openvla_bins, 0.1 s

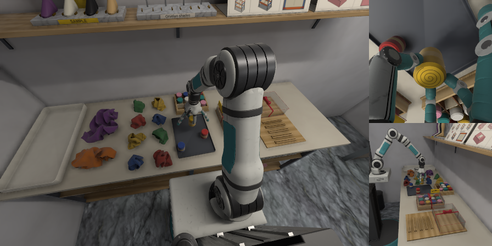R 52 -31 884, 0 60 80, -16 -79 59, 44, tips 0 -31 146, 96 -31 142, 17 24 146, -17 25 146, -94 -31 143. Base. Camera 853, 0 -59 -81

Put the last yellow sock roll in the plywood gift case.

126 113 139 128 128 128 48 128 128 128 128 128 128 128 128 128 128 128 128 129 128 129 128 128 128
